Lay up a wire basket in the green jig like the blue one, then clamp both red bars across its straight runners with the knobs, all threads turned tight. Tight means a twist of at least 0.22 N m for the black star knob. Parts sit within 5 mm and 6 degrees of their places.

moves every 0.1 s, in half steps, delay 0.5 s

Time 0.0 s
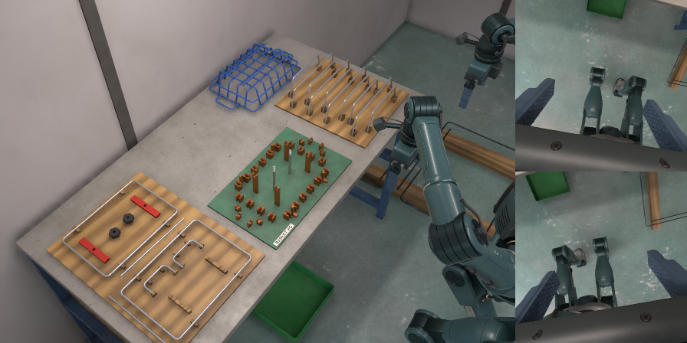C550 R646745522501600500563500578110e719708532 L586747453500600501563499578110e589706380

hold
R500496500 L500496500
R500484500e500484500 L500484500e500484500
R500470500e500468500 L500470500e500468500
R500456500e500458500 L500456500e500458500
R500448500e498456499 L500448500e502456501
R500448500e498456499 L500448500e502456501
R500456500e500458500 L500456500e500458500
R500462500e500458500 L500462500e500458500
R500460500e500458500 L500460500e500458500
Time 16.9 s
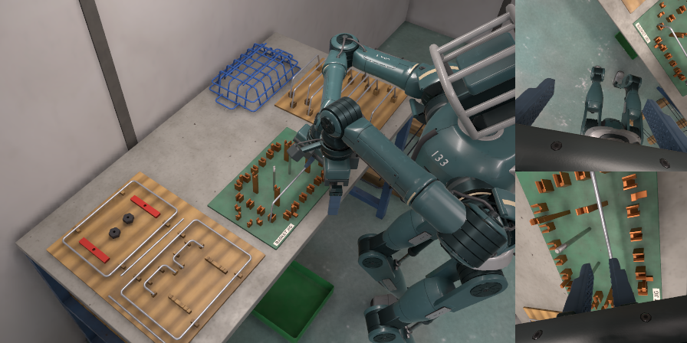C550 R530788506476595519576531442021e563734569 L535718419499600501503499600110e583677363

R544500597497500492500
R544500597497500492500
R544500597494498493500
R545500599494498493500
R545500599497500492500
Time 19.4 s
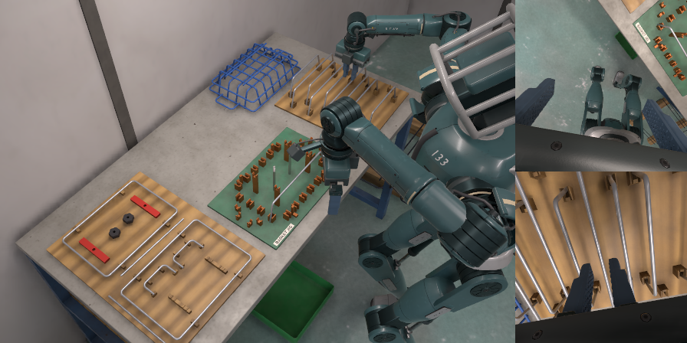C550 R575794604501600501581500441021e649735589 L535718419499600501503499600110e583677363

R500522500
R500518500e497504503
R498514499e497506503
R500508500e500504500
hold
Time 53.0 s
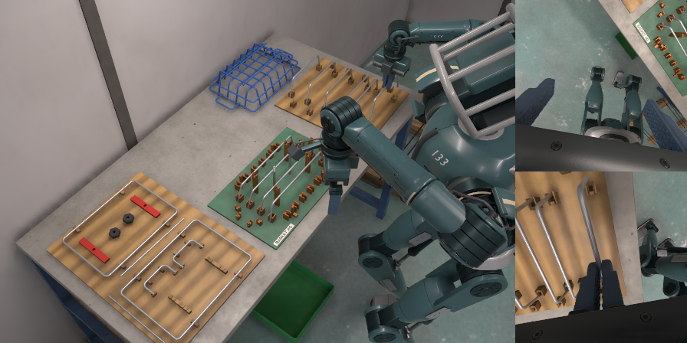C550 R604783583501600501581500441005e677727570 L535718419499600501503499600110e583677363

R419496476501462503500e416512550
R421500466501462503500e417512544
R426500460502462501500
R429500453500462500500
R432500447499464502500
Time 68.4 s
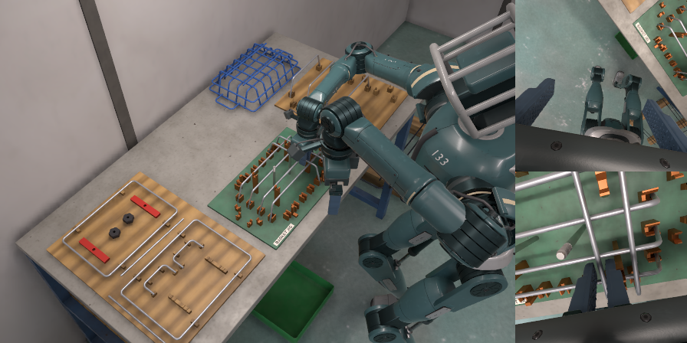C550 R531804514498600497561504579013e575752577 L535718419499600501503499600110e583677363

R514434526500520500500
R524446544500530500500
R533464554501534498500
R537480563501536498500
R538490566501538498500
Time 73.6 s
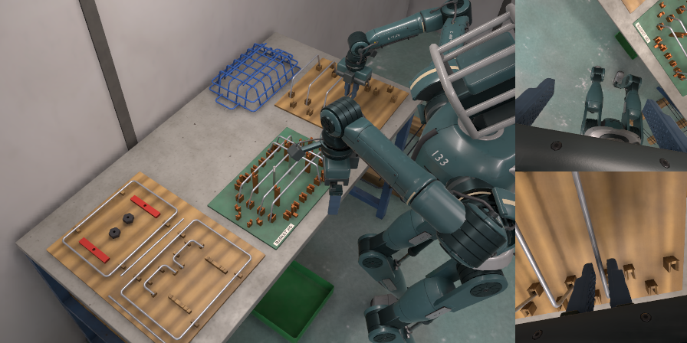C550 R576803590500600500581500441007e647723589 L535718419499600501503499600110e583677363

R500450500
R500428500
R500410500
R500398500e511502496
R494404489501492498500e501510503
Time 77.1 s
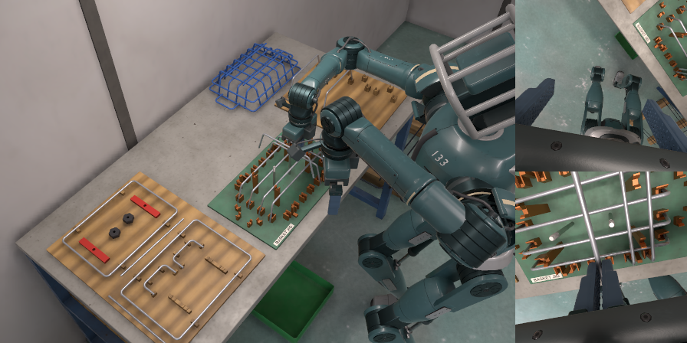C550 R524787505497600496561505579005e566743570 L535718419499600501503499600110e583677363

hold
R502510501
R502522501
R502528501
R500526500
R500522500
R500520500
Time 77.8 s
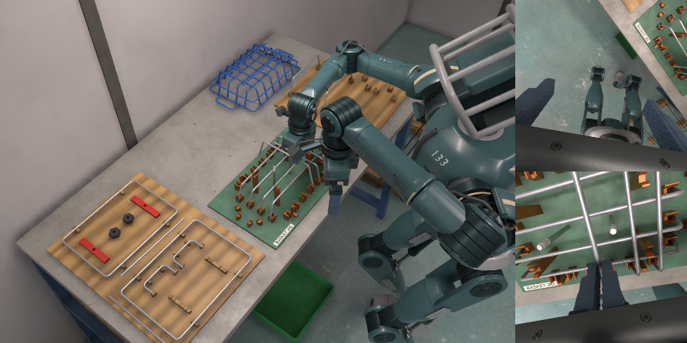C550 R524793505497600496561505579005e566746570 L535718419499600501503499600110e583677363

R500518500
R500514500
R500512500
R500510500
R500506500
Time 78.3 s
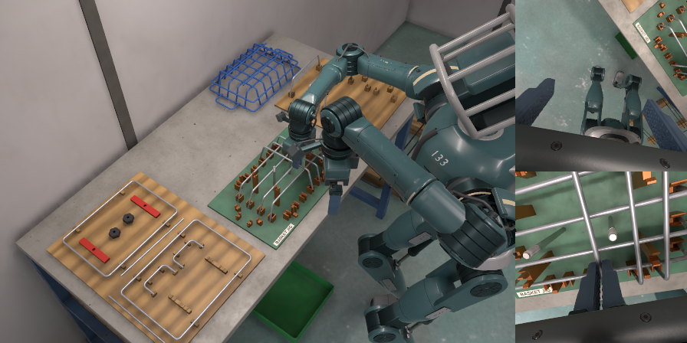C550 R525800505498600496561505579005e567749571 L535718419499600501503499600110e583677363

hold
hold
R499502502502500501510
R499502502502500501508
hold
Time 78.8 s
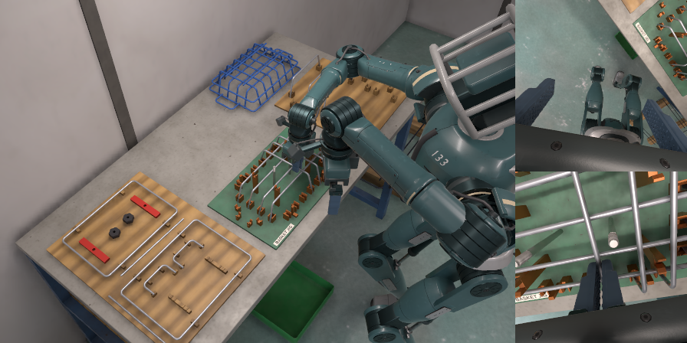C550 R525804505498600496561505579005e567750570 L535718419499600501503499600110e583677363

hold
R501486498
R501464498
R503444508500504500500
R509432524500514500500
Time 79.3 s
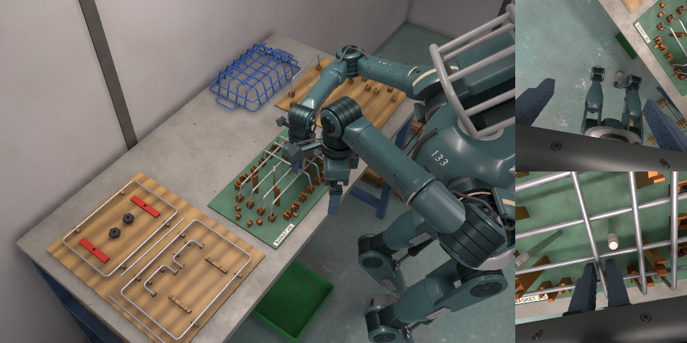C550 R525804506497600496561505579013e567750570 L535718419499600501503499600110e583677363

R517436545500524500500
R526454564501532498500
R529476577501536498500
R531490582500538500500
R533496583501538498500
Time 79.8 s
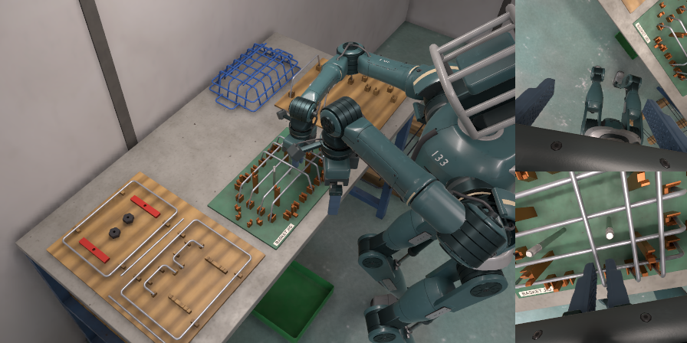C550 R525795507497600497563505578013e567747571 L535718419499600501503499600110e583677363

R531498582501538498500
R531500582501538498500
R531502582501538498500
R531500582501536498500
R531500582501536498500
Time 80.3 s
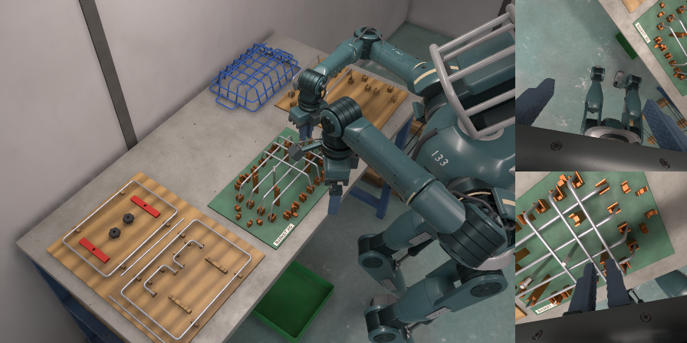C550 R533786528496600498586504551013e584742585 L535718419499600501503499600110e583677363

R531500582501538498500
R531500582500538500500
R533500583500536500500
R533500583501536498500
R531500582501538498500
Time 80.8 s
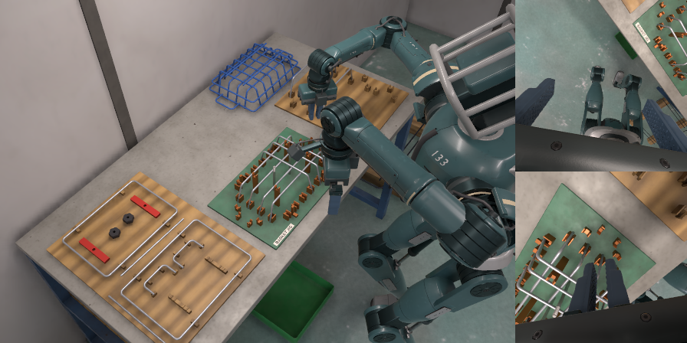C550 R542786550497600500598503519013e605738592 L535718419499600501503499600110e583677363

R532500580501538498500
R531500582501538498500
R531502582500536500500
R532508580498536499500e541494497
R532514580499538497500
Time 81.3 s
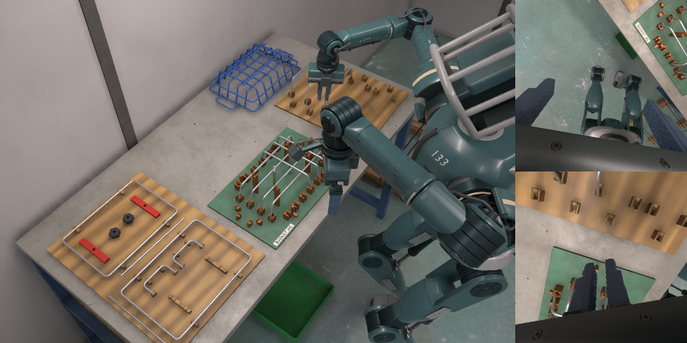C550 R550786572498600501599502484013e623733594 L535718419499600501503499600110e583677363

R525522571501532498500
R519532550501524498500
R511528529502514501500
hold
R501502503
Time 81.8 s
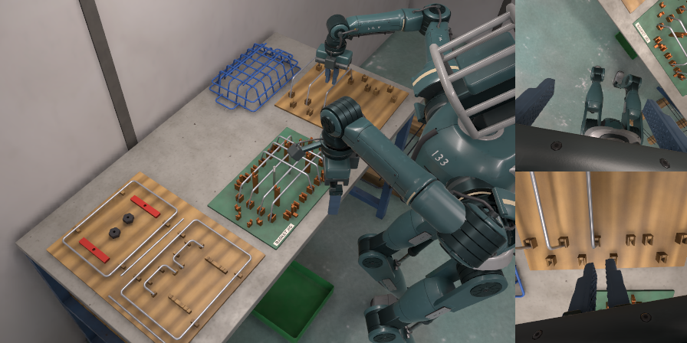C550 R558787592500600500589500454013e633730593 L535718419499600501503499600110e583677363

R498500499500500500500
hold
R500500500
R500500500500500500508
hold
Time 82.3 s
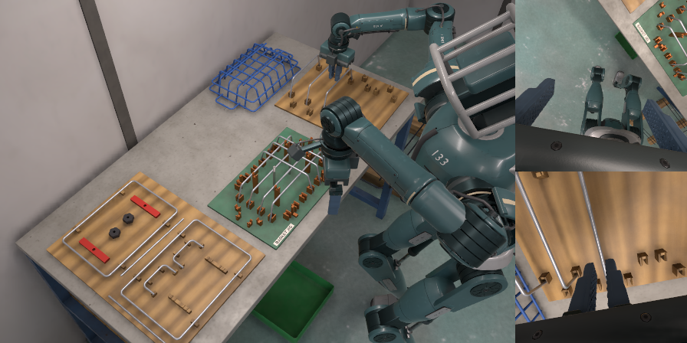C550 R562793601500600501581501441013e636729593 L535718419499600501503499600110e583677363

R500500500
hold
R500508500
R501522498
R499530497
R499532497498500499500
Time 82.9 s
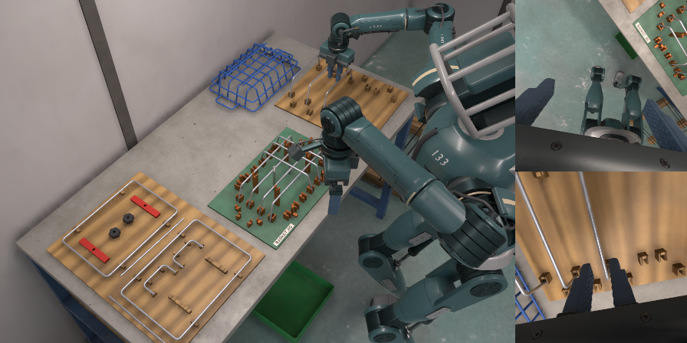C550 R561793601500600501581500441021e636730593 L535718419499600501503499600110e583677363

R500528500
R500524500
R500520500
R500516500
R500512500
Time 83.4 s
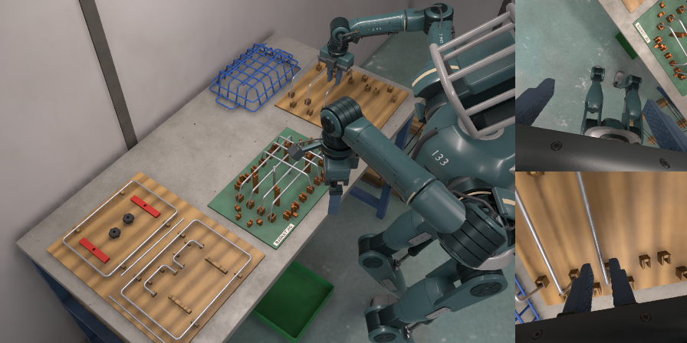C550 R561798601500600500581500441021e635730593 L535718419499600501503499600110e583677363

hold
hold
hold
R500500500500500500479
hold
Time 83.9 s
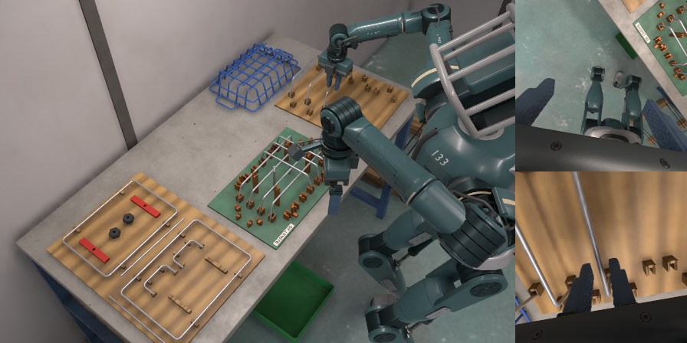C550 R561804601500600500581500441021e634730593 L535718419499600501503499600110e583677363

hold
hold
hold
hold
R500490500
R500472500
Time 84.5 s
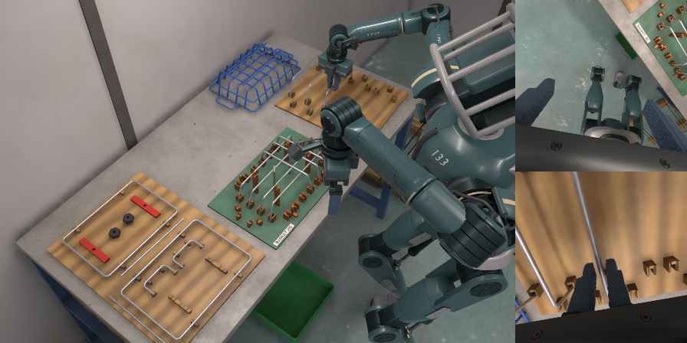C550 R561804601500600500581500441006e634730593 L535718419499600501503499600110e583677363

R500448500
R500426500
R500410500e512504499
R500400500
R496402485500492500500
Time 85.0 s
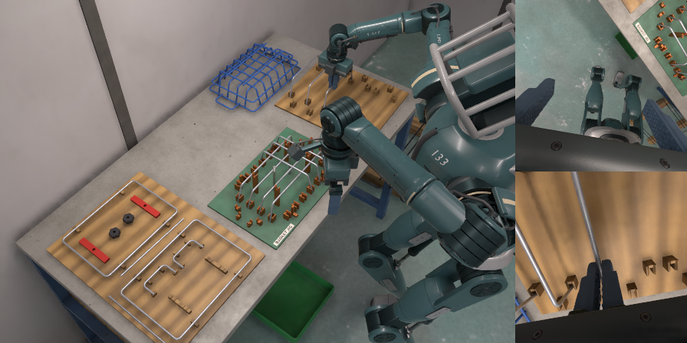C550 R561801601500600500581500441005e634730593 L535718419499600501503499600110e583677363

R485418460500478500500
R473440438502468501500
R466466421502464501500
R463484411500462500500
R462494408500462500500
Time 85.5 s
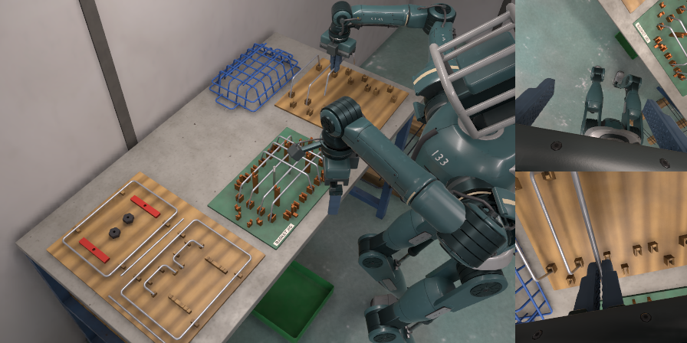C550 R561778600500600500582500442005e636730593 L535718419499600501503499600110e583677363

R461500408500462500500
R460502409499462502500
R462500410499462502500
R462500408499464502500
R462500408499464502500
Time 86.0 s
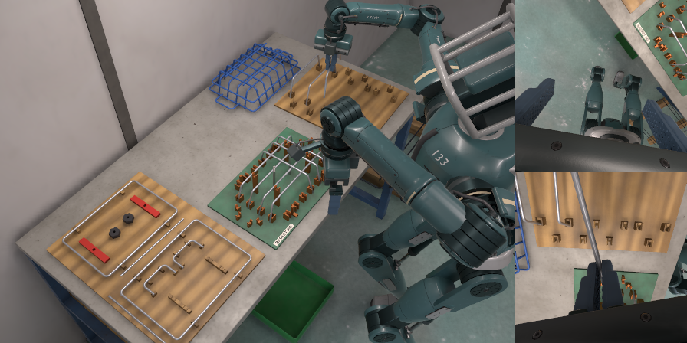C550 R552769579499600501596501472005e624732594 L535718419499600501503499600110e583677363

R462498408499462502500e417506480
R462498408500462500500e415502475
R461500408500462500500
R462500410499462502500
R462500408499462502500
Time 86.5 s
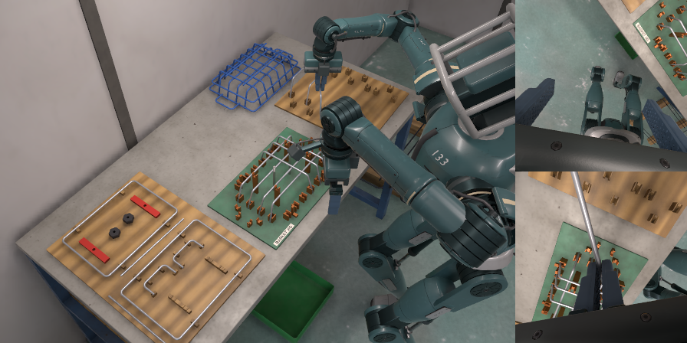C550 R543769557498600500600502503005e608735593 L535718419499600501503499600110e583677363

R462500408499462502500e424488455
R461500408499462502500e428484450
R462502410499464502500e431490445
R462508410497464501500
R464520414497462501500
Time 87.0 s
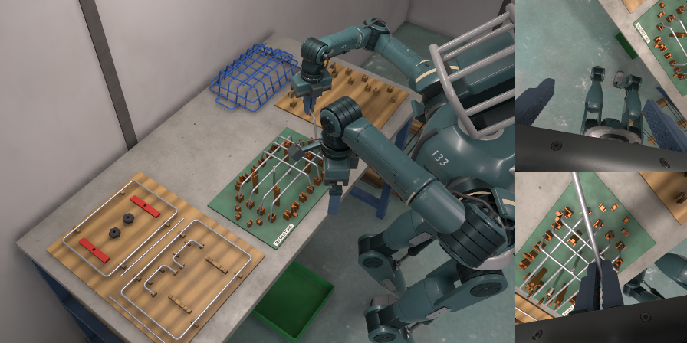C550 R532769530497600499591503541005e581737583 L535718419499600501503499600110e583677363

R468540420499462502500
R476562441499470502500
R487584470
R495588491
R498574499499500502500
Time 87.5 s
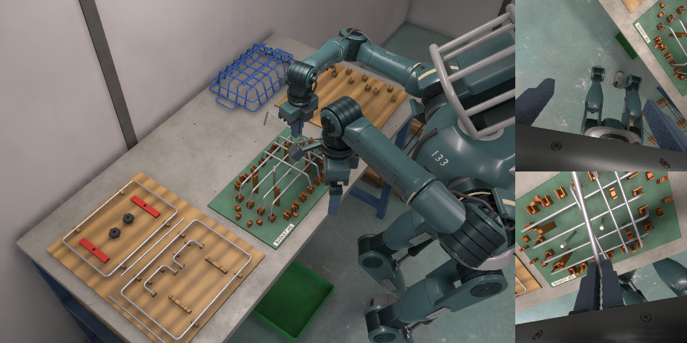C550 R521771505498600497571504570005e563736568 L535718419499600501503499600110e583677363

R500548500
R502522501500500500500
hold
hold
hold
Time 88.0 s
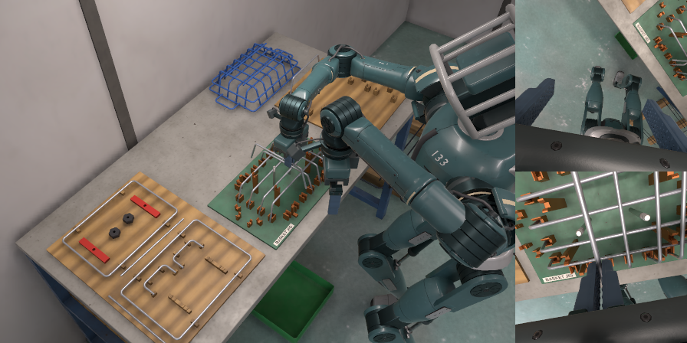C550 R518791497497600496561505579005e559745562 L535718419499600501503499600110e583677363

hold
R500510500
R500522500
R499528502
R499524502
R500522500
R500520500
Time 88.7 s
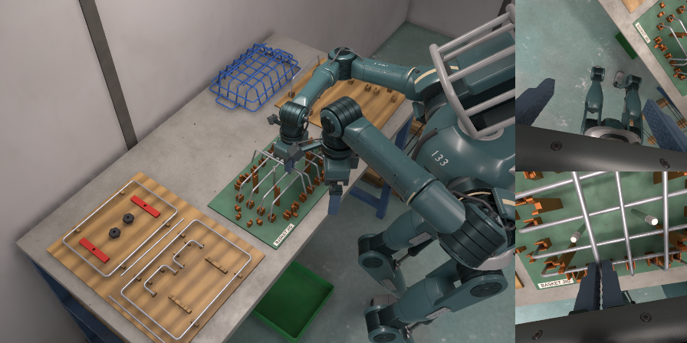C550 R518794497497600496561505579005e560746563 L535718419499600501503499600110e583677363

R500518500
R500516500
R500512500
R500510500
hold
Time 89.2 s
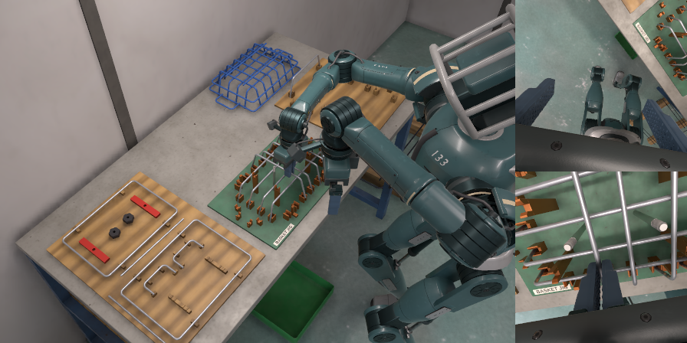C550 R518800497498600496561505579005e560749563 L535718419499600501503499600110e583677363

hold
hold
R500500500502500501510
R500500500502500501508
hold
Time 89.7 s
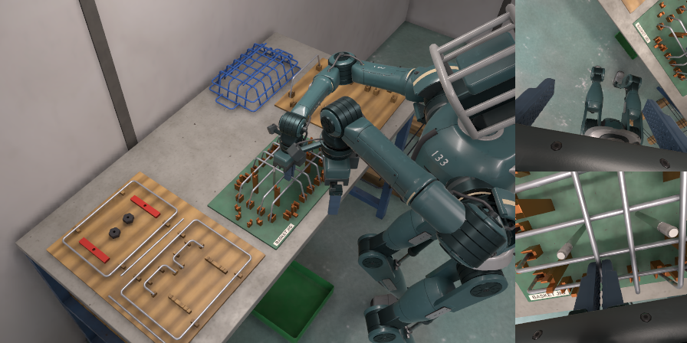C550 R518804497498600496561505579005e561750562 L535718419499600501503499600110e583677363

hold
R500488500
R500464500
R502442510500504500500
R507428529500514500500
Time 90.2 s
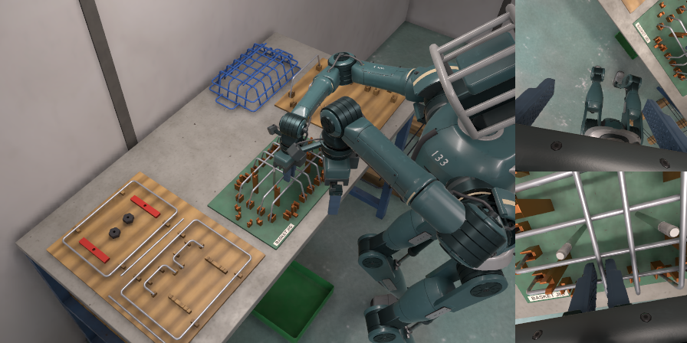C550 R518804497497600496561505579013e560750562 L535718419499600501503499600110e583677363

R512434556500526500500
R519456579501534498500
R524478592501536498500
R526492597501536498500
R525498599501538498500
